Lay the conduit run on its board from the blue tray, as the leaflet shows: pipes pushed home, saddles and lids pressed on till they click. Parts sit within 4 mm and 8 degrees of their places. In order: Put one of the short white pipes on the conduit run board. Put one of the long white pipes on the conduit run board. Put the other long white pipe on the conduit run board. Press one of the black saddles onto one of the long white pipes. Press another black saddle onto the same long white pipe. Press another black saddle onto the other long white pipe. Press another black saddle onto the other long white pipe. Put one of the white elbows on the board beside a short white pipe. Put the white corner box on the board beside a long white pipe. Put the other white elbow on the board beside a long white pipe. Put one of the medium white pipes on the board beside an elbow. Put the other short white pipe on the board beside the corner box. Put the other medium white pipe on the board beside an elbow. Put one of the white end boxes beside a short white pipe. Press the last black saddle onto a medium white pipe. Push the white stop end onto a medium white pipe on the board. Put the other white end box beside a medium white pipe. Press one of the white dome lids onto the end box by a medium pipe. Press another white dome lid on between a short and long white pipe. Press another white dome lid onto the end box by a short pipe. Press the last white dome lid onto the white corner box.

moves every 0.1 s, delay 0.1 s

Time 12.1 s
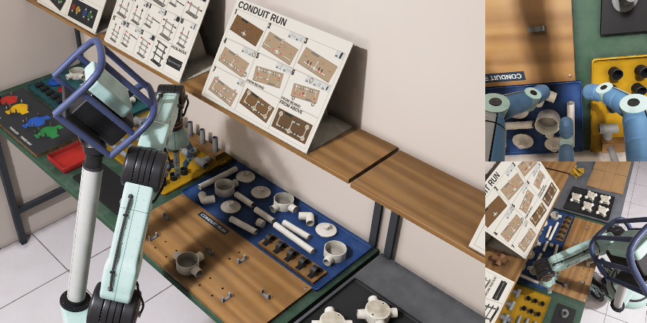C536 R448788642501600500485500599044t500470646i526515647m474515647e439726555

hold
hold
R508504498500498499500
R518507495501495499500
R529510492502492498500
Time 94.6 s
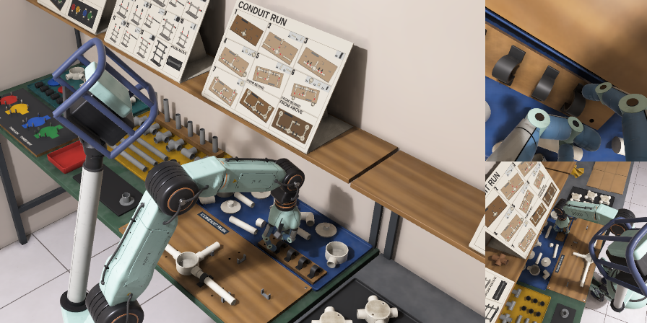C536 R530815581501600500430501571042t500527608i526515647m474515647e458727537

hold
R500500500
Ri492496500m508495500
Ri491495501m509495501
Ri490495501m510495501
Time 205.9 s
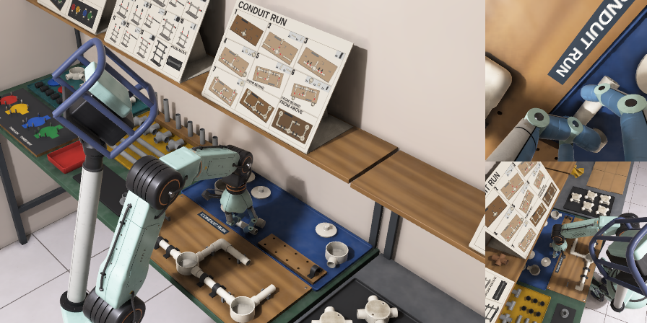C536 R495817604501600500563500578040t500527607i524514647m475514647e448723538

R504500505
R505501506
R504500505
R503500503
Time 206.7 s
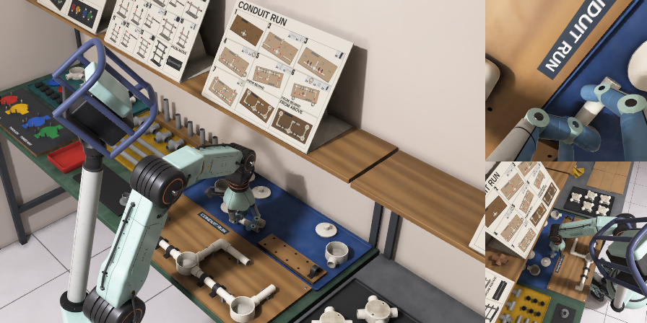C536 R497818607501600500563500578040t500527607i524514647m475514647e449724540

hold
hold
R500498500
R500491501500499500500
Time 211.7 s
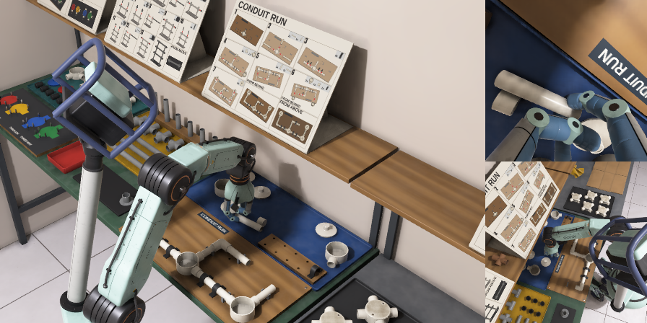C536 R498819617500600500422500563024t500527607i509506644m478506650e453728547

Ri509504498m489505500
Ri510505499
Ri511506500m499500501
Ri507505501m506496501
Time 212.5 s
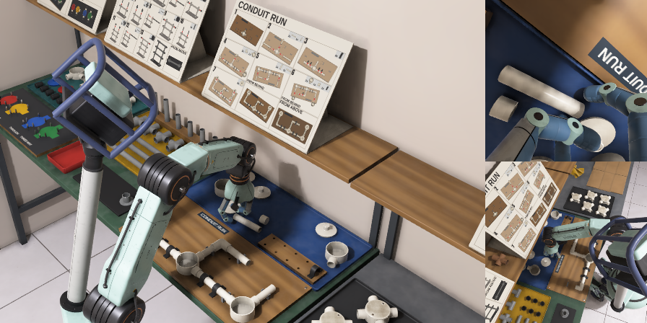C536 R498818617501600501422500563043t500527607i527516643m471510652e452728547

hold
hold
R500494499500500500500
R500487499501500499500
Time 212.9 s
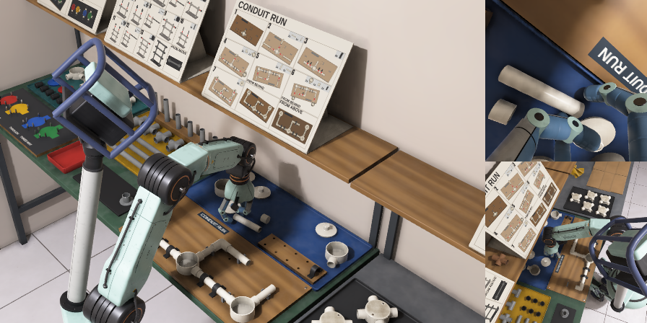C536 R498818617501600501422500563041t500527607i527516643m474508652e452728547

R499483500501500498500i500499501
R499485500501500498500i500499502
R500491500i499499502
Ri499499502
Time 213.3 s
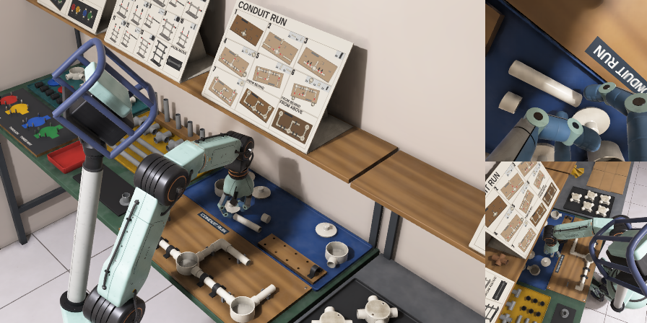C536 R498812617503600503422501563040t500527608i527516644m475507652e450726544

hold
hold
R500492500503500497500
R499486500506500494500
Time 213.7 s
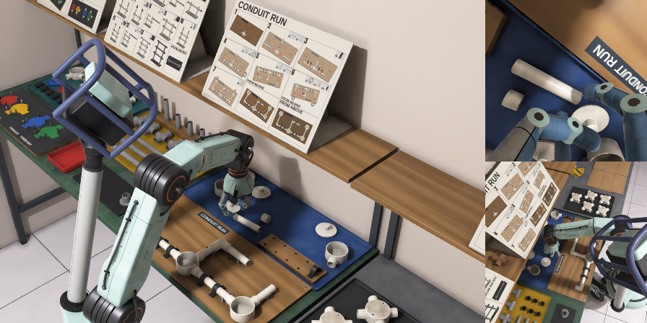C536 R498811617504600503422501563039t500527607i526515646m475507652e450726544

R499491499505500495500
R501500500502500497500
R503508501499501501500
R503512501496501504500
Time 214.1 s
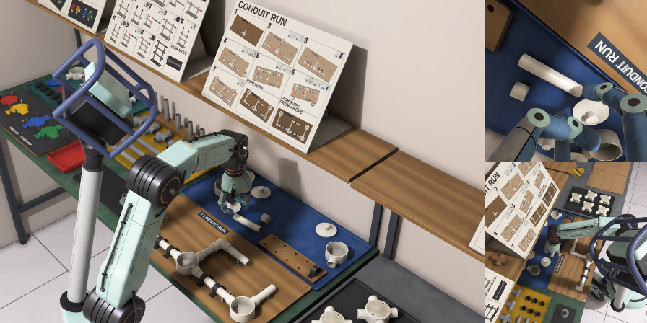C536 R498808617510599509422502563039t500526608i526515646m475507652e447724539

R502509501497500504500
hold
hold
hold
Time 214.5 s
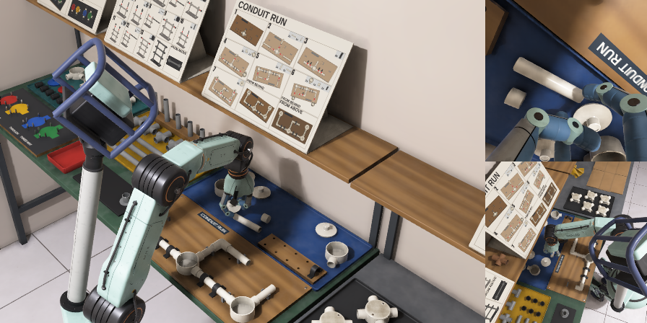C536 R499811617505600505423501563039t500527607i526515646m475507652e450725543

R501507500497501502500
R501515500495501505500
R501518501496500504500
R500515500
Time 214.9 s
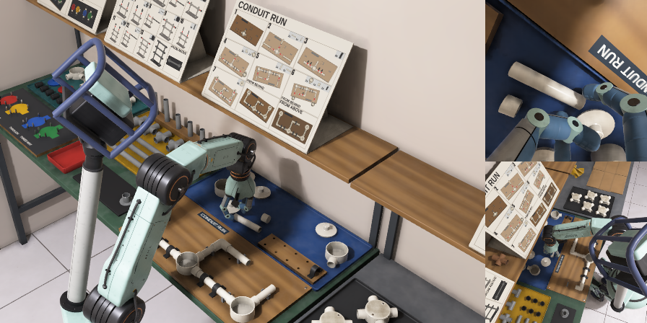C536 R499816617501600501423500564039t500526608i526515646m475507652e452727546

R500509499
hold
R500502500
hold
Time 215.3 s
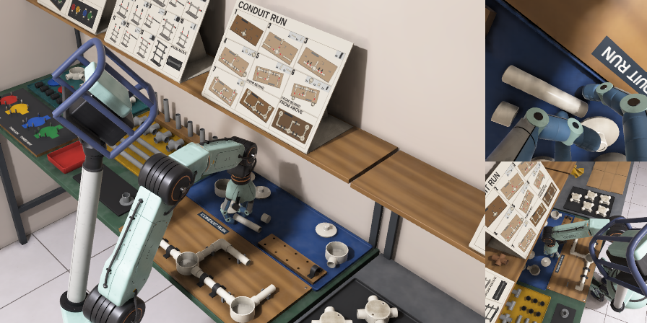C536 R499818617501600501423500564039t500527607i526515646m476507651e453728547

Rm495512498
Rm498516498
Rm500519497
Rm498515496
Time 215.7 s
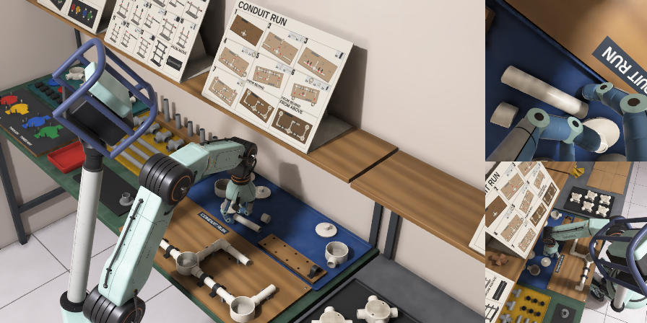C536 R499819617501600500423500564043t500527607i526515646m475519650e453728547

Rm494504497
Rm498492498
Rm500488499
Rm502491500
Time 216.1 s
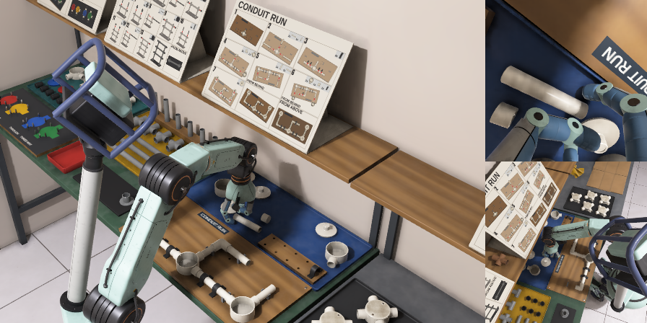C536 R499819617501600500423500564046t500527608i526515646m472522646e453728547

hold
hold
R500492500501500499500m501499500
R500485500502500497500
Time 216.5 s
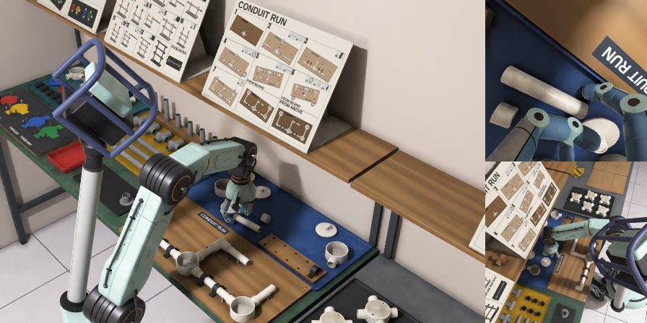C536 R499819617501600500423500564042t500527607i526515646m473516646e453728547

R499483499503500496500
R499485499503500497500
R500491500
hold
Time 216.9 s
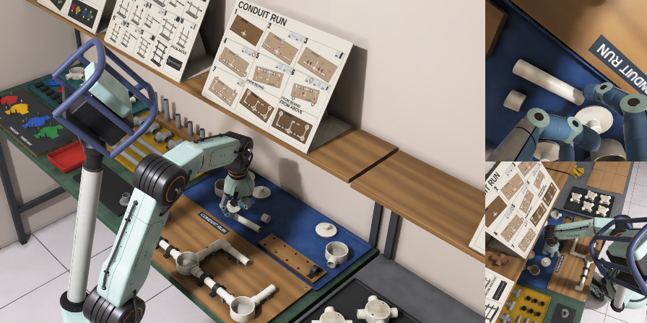C536 R499812617505600505423501564042t500526608i526515646m474516646e450726543

hold
R500500500
hold
hold
hold
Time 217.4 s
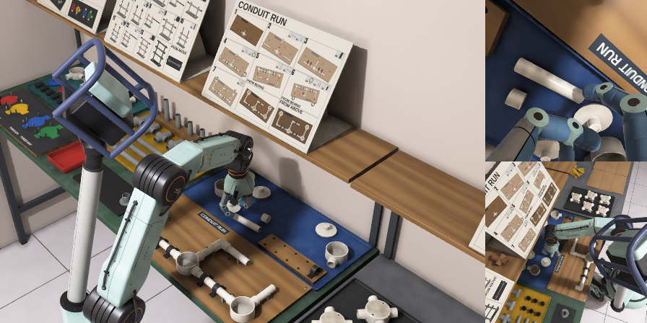C536 R499812617505600504423501564042t500527607i526515646m474516646e450726543

hold
hold
hold
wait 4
R500507500498500502500
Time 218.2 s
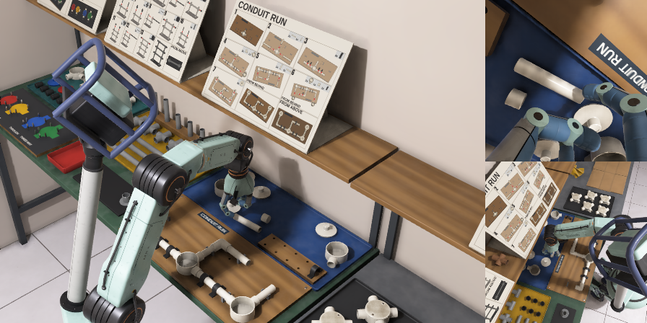C536 R499812617505600504423501564042t500527608i526515646m474516646e450726543

R501514500496500505500
R501517501
R500516500
R500509500500500500500
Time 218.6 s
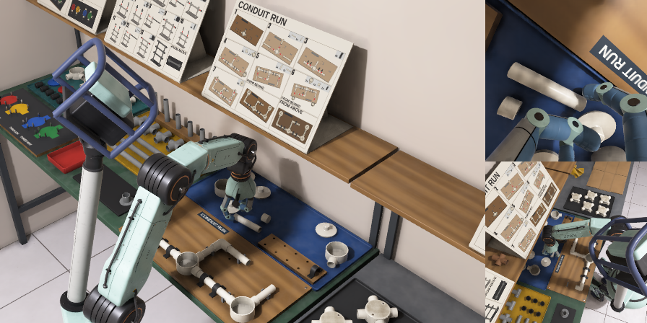C536 R499817617501600501423500564042t500527607i526515646m474516646e452728547

R500503500
hold
hold
R500500500i491495500m509494500
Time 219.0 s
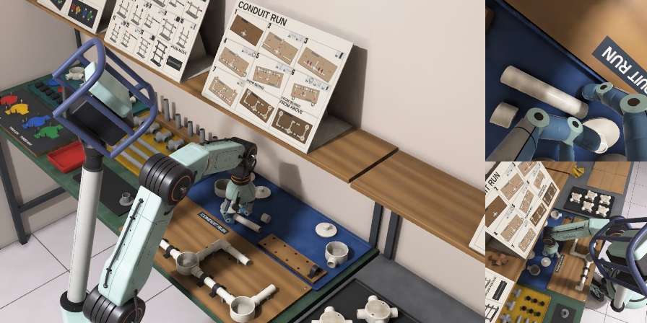C536 R499819617501600501423500564042t500526608i526515646m474516646e453728547

Ri491495502m508495502
Ri491495501m509495501
Ri491495499m509495499
Rm507496499
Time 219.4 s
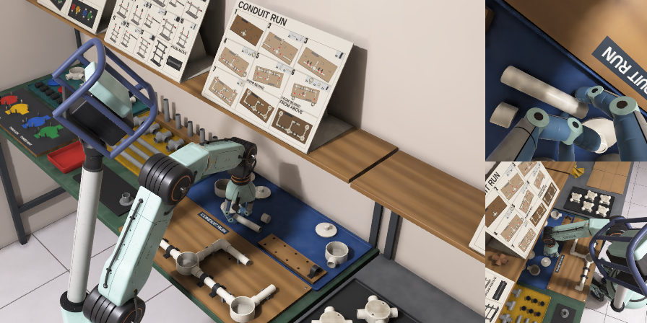C536 R499819617501600501423500564029t500527607i518510648m482511648e453728547

Ri493496498m508495498
Ri490496497m511495497
Ri486496496m515494495
Ri483497495m517495494
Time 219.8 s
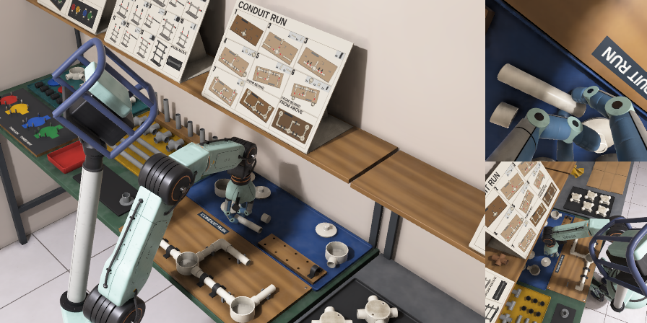C536 R499819617501600501423500564024t500526608i516506648m485506648e453728547

Ri481498493m519496492
Ri478499490m521498490
hold
R500499500
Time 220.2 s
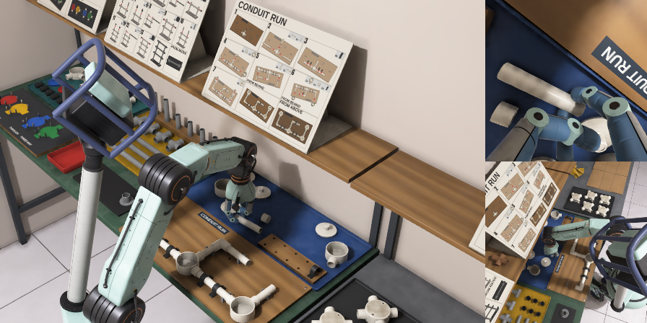C536 R499819617501600501423500564023t500527607i515506649m485506648e453728547

R499491500500501500500
R496482501500504500500
R487479502501512499500
R478481503502521498500
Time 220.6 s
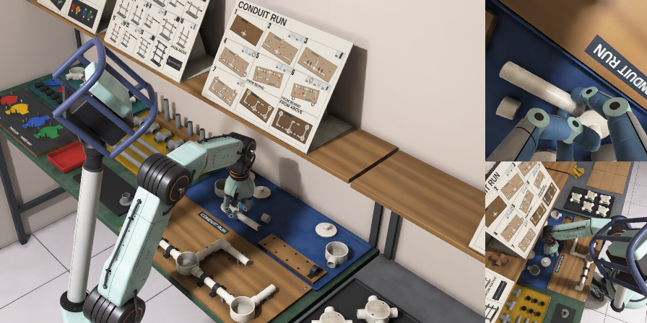C536 R497814617501600501426500567023t500527607i515506648m485506648e452727546

R469483504502528498500
R465485504503533499500
R463489504504535499500
R462493505504535499500
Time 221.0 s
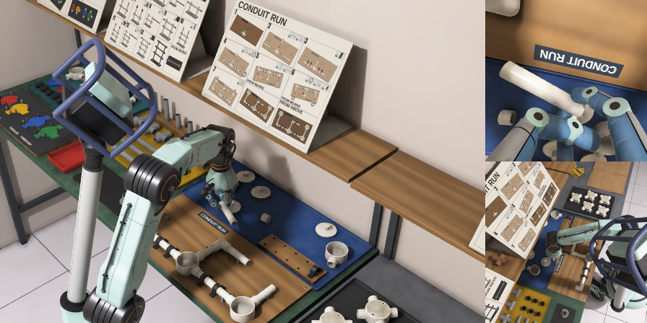C536 R486807619505600504456499590023t500527608i515506648m485506648e446723540

R461495505505536500500
R462496505505535500500
R462496504506535501500
R463496505506535501500
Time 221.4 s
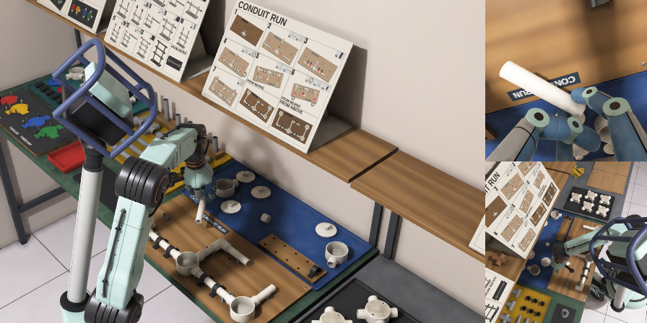C536 R467804621510599508514491599023t500527607i515507648m485506648e441721534

R464495505506535501500
R466497505506533501500
R471502504506527502500
R478508502505521502500
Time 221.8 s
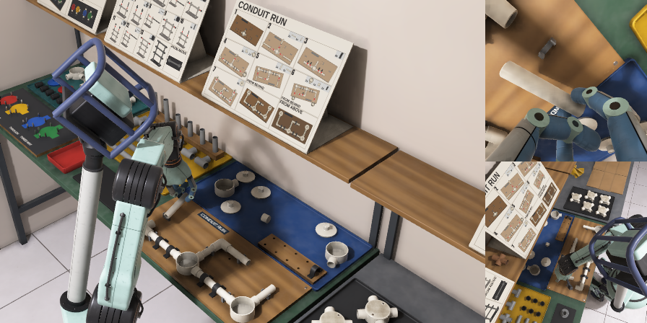C536 R451803623514598512559482579023t500526608i515507648m485506648e439719531

R488514501502512501500
R496517501501504501500
R499511500
hold
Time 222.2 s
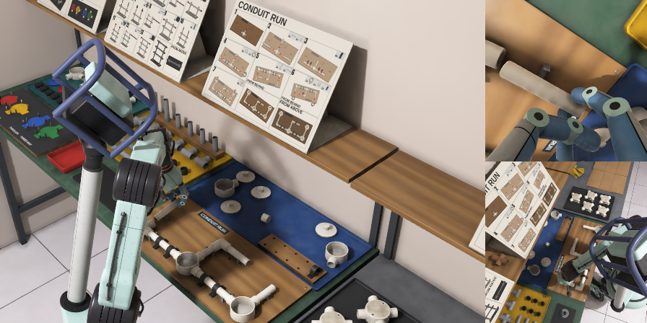C536 R447809624514598513571481568023t500527607i515507648m485506648e439720532

R500500500500500500500
hold
hold
R499502500
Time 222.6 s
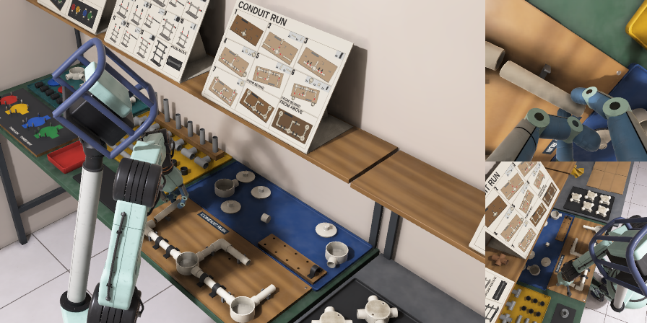C536 R447809624514598513571481568023t500526608i515507648m485506648e439720533

R498504500500499499500
R497505500
R497505500
R497504498
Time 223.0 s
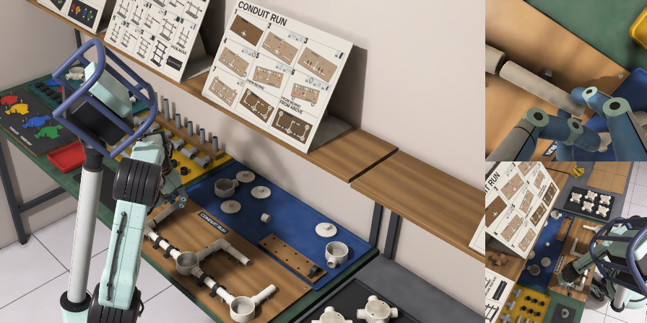C536 R446810624514598513570480569023t500527607i515507648m485506648e439720533

R497503497
R497503497498499502500
R497504498496499504500
R498504499495500506500
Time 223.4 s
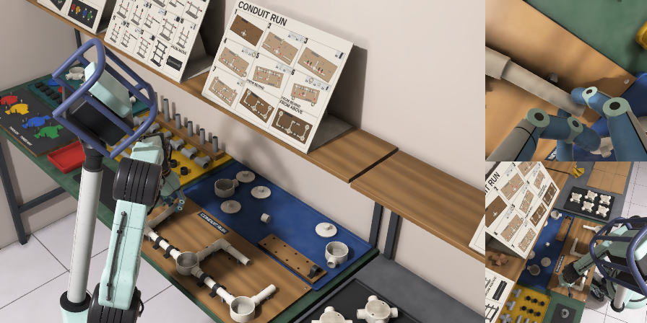C536 R444812623513599511570483570023t500527607i515507648m485506648e439720533

R498504498495500506500
R498505498495499505500
R498505498495498505500
R497504497496499504500
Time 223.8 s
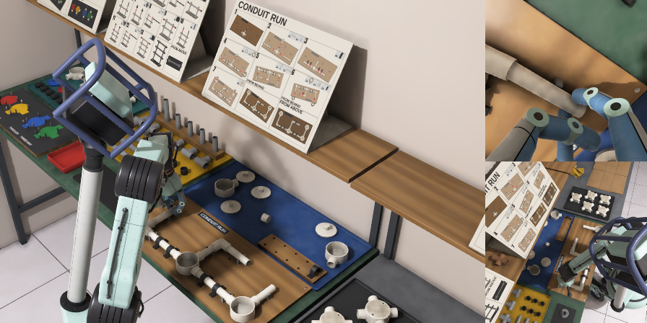C536 R443814622505600504570494571024t500527608i515509649m485507649e439721537

R497502496497499503500
R496502496497499503500
R495502495
R501499500501500499500
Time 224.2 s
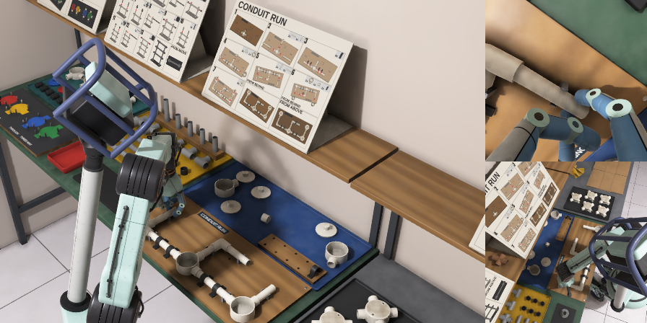C536 R442815621500600500569500572027t500527607i515512649m485511649e440721539

hold
hold
hold
R499500500
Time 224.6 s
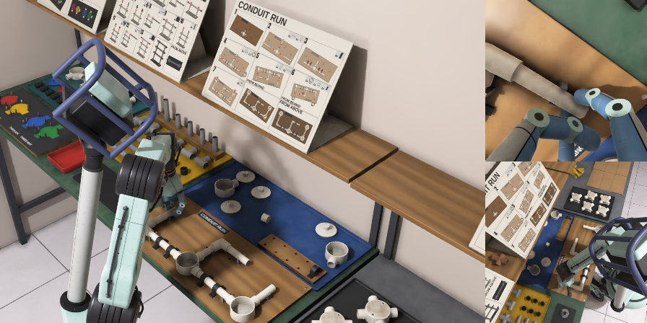C536 R443815621501600501569499572026t500526608i515511649m485509649e440721539

hold
R499500499
R498501498499501501500
R496502496498501501500
R495502495498500502500
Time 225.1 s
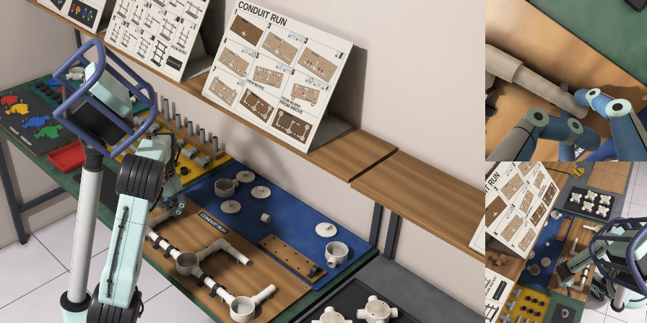C536 R443815621501600500570500572026t500527607i515511649m485510649e440721539

R500500500500500500500
R501499501
hold
hold
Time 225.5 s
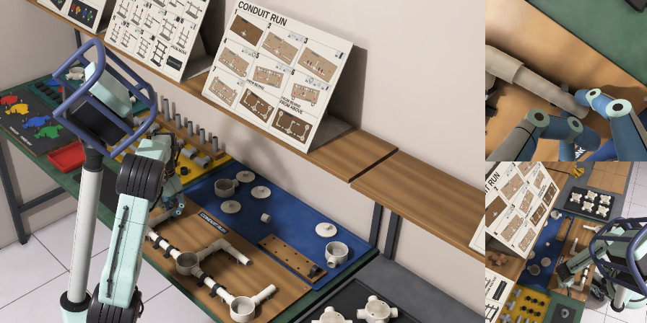C536 R442815621501600500569500572026t500527607i515512649m485510649e440721539

hold
hold
hold
R500500499
R500500499501500500500
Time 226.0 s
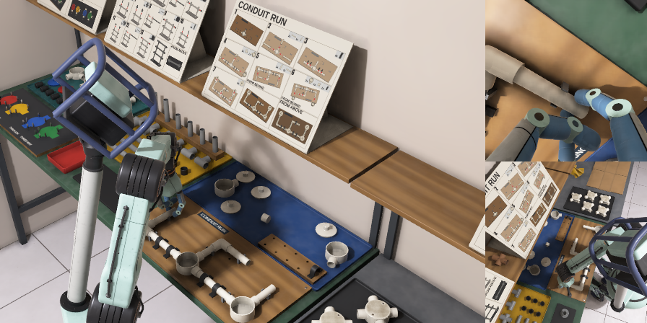C536 R442815621501600500569500572026t500526608i515512649m485510649e440721539

R499500498
R497501496499499501500
R496502496498499502500
hold
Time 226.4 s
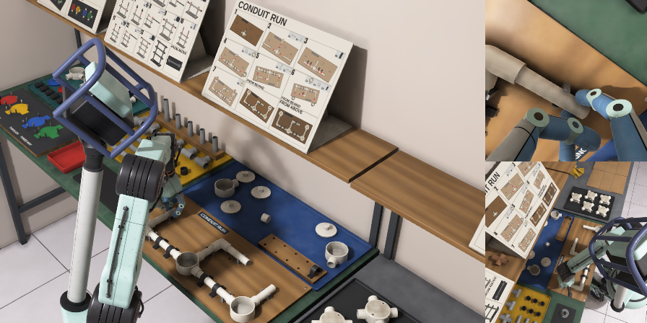C536 R442816620500600500569500573026t500527607i515512649m485510649e440721539

R499500498
R499501499
hold
hold
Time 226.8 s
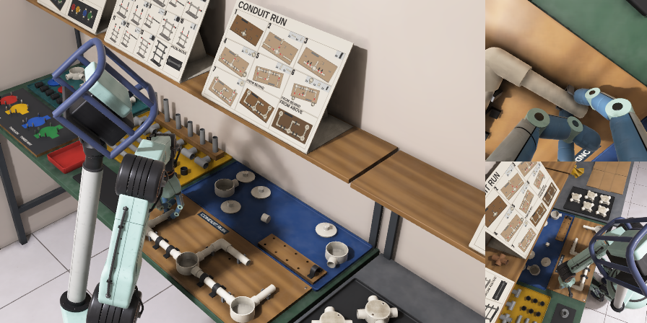C536 R441816619499600499569501573025t500526608i515510649m485508648e439721539

Ri496500498m504501498
Ri511506500m490506499
Ri509506499m492505499
Ri509506499m491505498
Ri505502499m494503500
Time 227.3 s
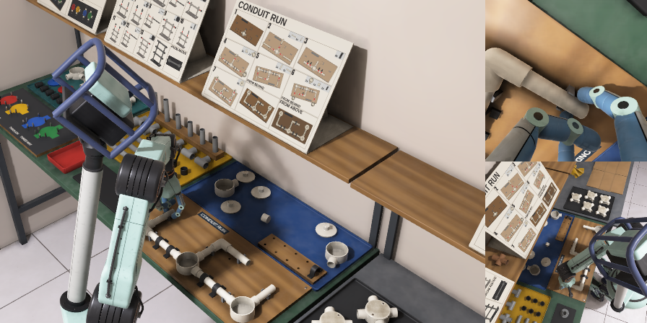C536 R441816619499600499569501573034t500527608i521514648m480512647e439721539

Ri501499499m497501500
hold
hold
hold
R500491500t500471530i501500500m499501500
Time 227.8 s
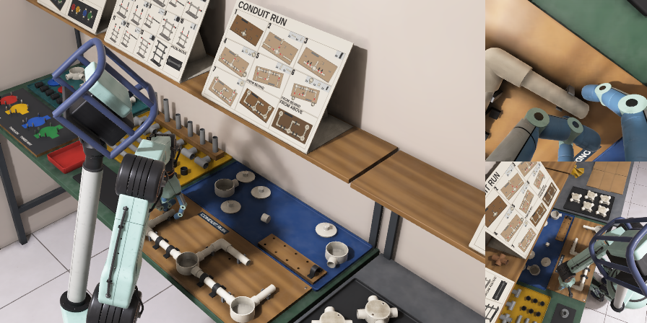C536 R441816619499600499569501573040t500527607i525515647m475514647e440721539

R502482499t500439538i511506499m489507499
R508482497500498499500t500438532i514508500m486508500
R517486495501496499500t500456512
R528492492502494499500t500479502
